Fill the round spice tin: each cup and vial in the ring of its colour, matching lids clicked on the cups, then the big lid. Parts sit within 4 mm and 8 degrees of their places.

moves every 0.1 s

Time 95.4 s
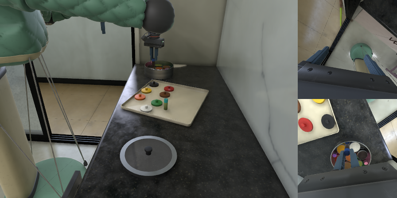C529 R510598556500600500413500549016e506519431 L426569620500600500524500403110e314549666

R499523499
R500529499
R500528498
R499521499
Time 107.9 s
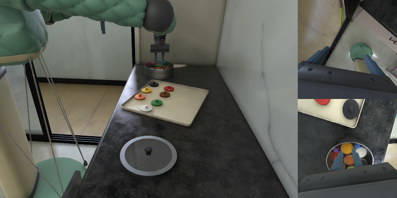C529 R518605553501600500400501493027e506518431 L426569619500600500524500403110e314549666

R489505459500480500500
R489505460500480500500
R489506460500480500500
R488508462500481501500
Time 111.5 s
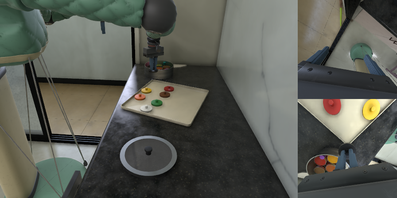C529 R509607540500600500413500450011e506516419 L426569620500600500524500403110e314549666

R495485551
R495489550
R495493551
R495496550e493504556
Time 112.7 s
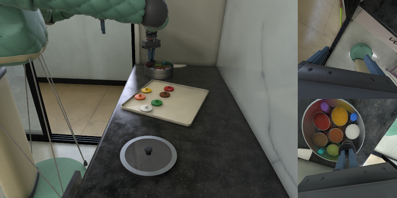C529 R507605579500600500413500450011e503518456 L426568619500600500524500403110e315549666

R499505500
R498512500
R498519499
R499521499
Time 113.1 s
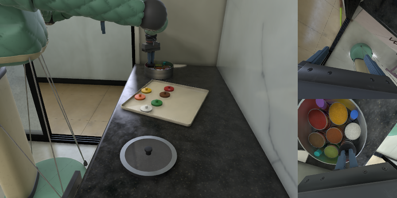C529 R506612579500600500413500450011e502521457 L426569620500600500524500403110e314549666

R499520499
R499516499
R499514498
R499517498
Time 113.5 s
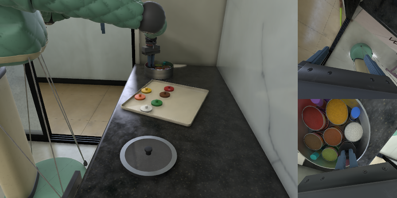C529 R506615580500600501413501450011e501524458 L425568619500600500523500403110e315549666

R499518498
hold
hold
hold
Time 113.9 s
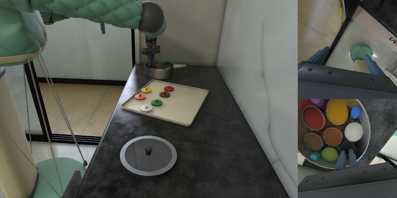C529 R506615580500600500413500450011e501524458 L425569619500600500523500403110e315549666

R499509498500500500510
R499501498
R499499498
R498498497
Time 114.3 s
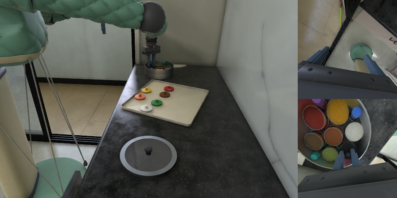C529 R507615580500600500413500450021e501524458 L426569620499600500524500403110e315550666

R498493497
R498487497
R499480495
R502477491
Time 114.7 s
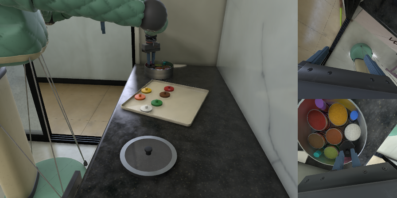C529 R506610579500600500413500450021e502522456 L426568620500600500524500403110e315549666

R507480479
R511485465500500500506
R517490452
R518494448
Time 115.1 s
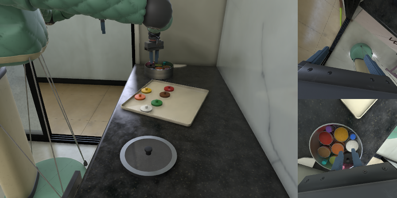C529 R511605566501600500413501450026e505517443 L426569620500600500524500403110e315549666

R519498445
R519501444
R519503445
R518504446
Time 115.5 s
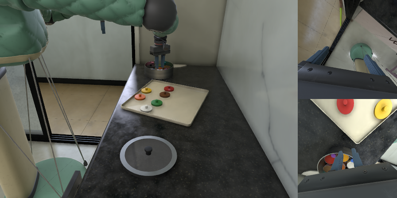C529 R520605541501600500413501450027e506516422 L426568619500600500524500403110e314550666

R519506444e497499457
R519508446e496499462
R517510450
R515512454
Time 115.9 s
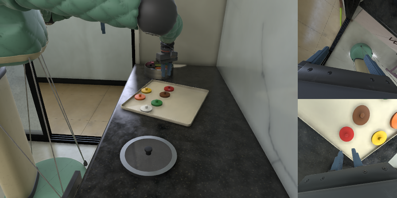C529 R527609519500600500413500450027e504514403 L426568619500600500524500403110e314549666

R511514465
R507515478
R503514491
R501513497
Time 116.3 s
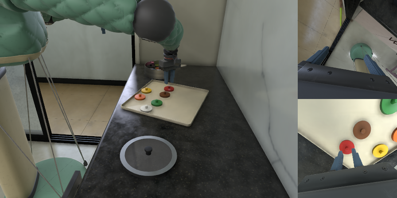C529 R530616511500600500413500450027e502517395 L426568620500600500524500403110e314549666

hold
R499502499
hold
hold
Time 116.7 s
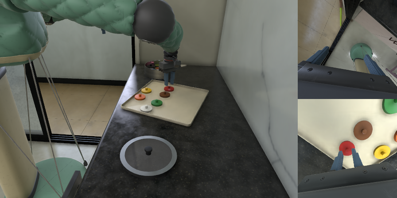C529 R530618511500600500413500450027e502518396 L426569619500600500524500403110e314549666

R500504499
R501510499
R500513499
R500511499
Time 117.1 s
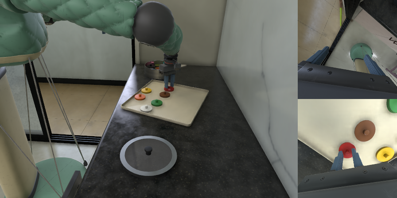C529 R530622511500600500413500450027e501520396 L426569620500600500524500403110e314549666

hold
R499501499
hold
hold
R499499499500500500480
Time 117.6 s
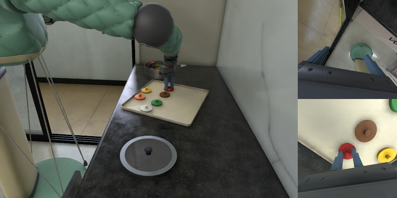C529 R530623511500600500413500450027e501521397 L426568619500600500524500403110e314549666

hold
hold
hold
hold
R500494499
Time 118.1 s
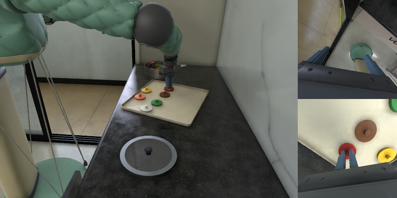C529 R530623511500600500413500450011e501521397 L426569620500600500524500403110e314549666

R500488499
R499478503
R499470510
R500467524e507487523
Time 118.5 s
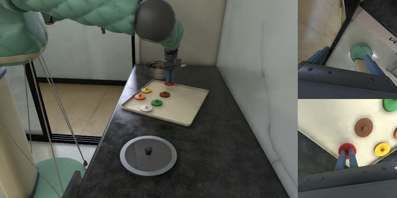C529 R530613515500600500413500450011e502518397 L426568619500600500524500403110e314549666

R500469536e509488536
R500474545
R500479549
R499485551
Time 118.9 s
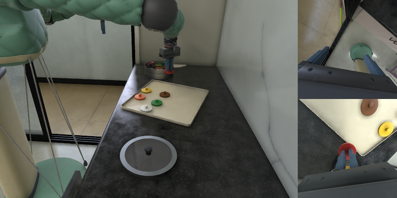C529 R531604534500600500413500450011e506513412 L426569620500600500524500403110e314550666

R500489551
R500493551
R500496551
R499501544
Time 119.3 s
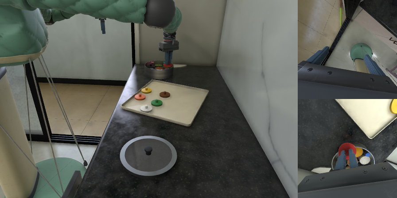C529 R532602555500600500413500450011e506514433 L426569620500600500524500403110e314549666

R499504535
R500506522
R500506511
R500504503
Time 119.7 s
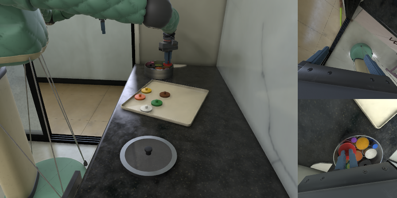C529 R532605564500600500413500450011e505517444 L426569620500600500524500403110e314549666

hold
hold
hold
R499505499
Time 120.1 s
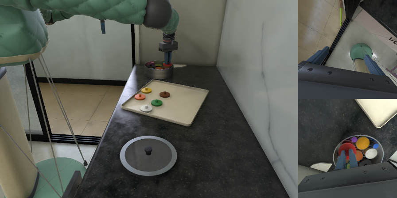C529 R532606564500600500413500450011e505517444 L426568619500600500524500403110e314549666

R499512499
R499518498
R500520498
R500520498
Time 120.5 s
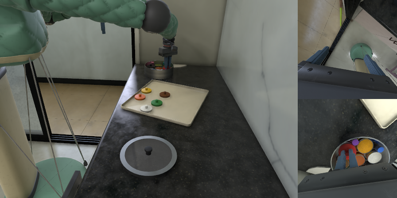C529 R532614564500600500413500450011e504521445 L426569620500600500524500403110e314549666

R499517499
R499513499
R499517498
R499518498
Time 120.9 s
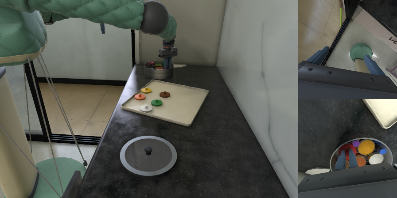C529 R532615564500600500413501450011e503523446 L425568619500600500523500403110e314549666

hold
hold
hold
R499509498500500500510
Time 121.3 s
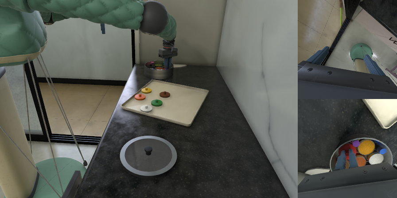C529 R532615564500600500413500450011e503523447 L425569619500600500523500403110e315549666

R499501498
R499499498
R498498498
R498493498
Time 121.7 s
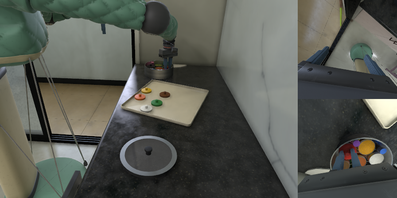C529 R532615565500600500413500450021e504523446 L426569620499600500524500403110e315550666

R498487498
R498480497
R496478493e502489498
R490480482
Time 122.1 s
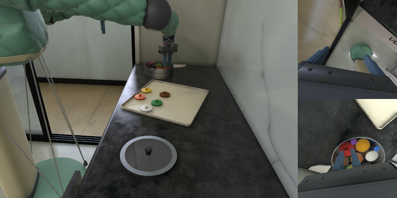C529 R531608563500600500413500450021e505519444 L426568620500600500524500403110e314549666

R483485470500499500506
R478490459
R475493453
R474498451
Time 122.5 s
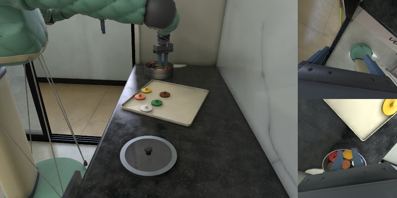C529 R522604546501600500414501449027e506515427 L426568619500600500524500403110e314549666

R472501449
R472503450
R472505450
R473507452
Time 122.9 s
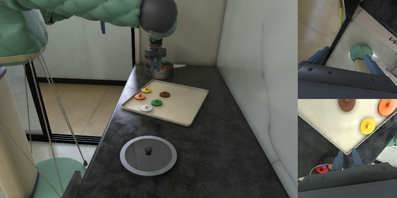C529 R510606526501600500414501449027e505514407 L426568619500600500524500403110e314549666

R474509452e493501463
R476511454
R478512459
R484515471
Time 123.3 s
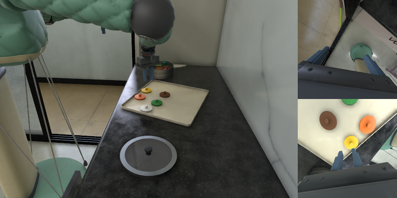C529 R500611508500600500414501449027e501515390 L426568619500600500524500403110e314549666

R491515483
R495514492
R498512497
R499508499
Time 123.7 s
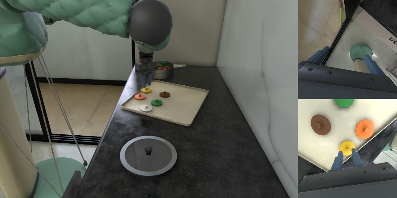C529 R499617506500600500414500449027e499518387 L426569620500600500524500403110e314549666

hold
hold
hold
R499504499
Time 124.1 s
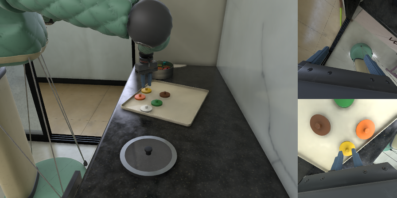C529 R499617506500600500414500449027e499518387 L426568619500600500523500403110e314549666

R499510499
R499513499
R500511499
R499507499
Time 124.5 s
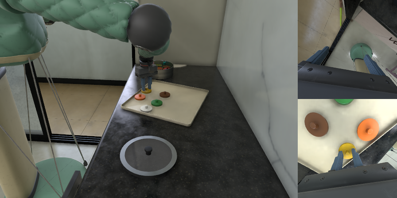C529 R499623506500600500414500449027e499521388 L426569620500600500524500403110e314549666

hold
R499499499
hold
R499499499500500500480
hold
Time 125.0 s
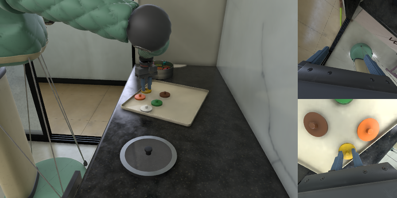C529 R499623506500600500414500449027e499522388 L426569619500600500524500403110e314549666

hold
hold
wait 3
R500494499
R500488500
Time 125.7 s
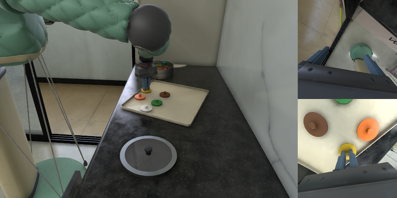C529 R499622506500600500414500449011e499521388 L426569620500600500524500403110e314549666

R501477504
R504470511e506486511
R509467524e509485522
R513469536e511488535
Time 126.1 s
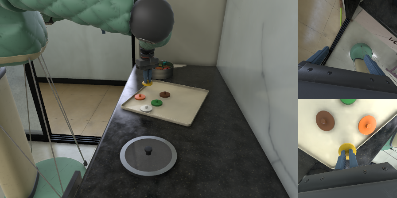C529 R501612511500600500414500449011e501516391 L426568619500600500524500403110e314549666

R516475544e511492543
R518480547e510495548
R518486549
R518489548
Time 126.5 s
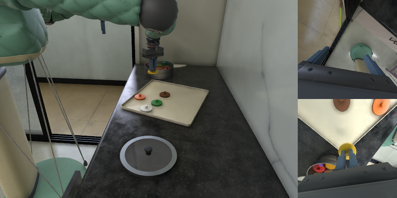C529 R509604530500600499414499449011e505513409 L426569620500600500524500403110e314549666

R518492549
R517496548
R515501542
R513504535
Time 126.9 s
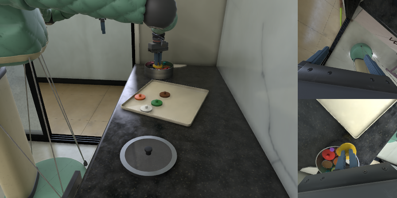C529 R516602549500600499414499449011e506514429 L426569620500600500524500403110e314549666

R508507522
R504507511
R501504503
hold
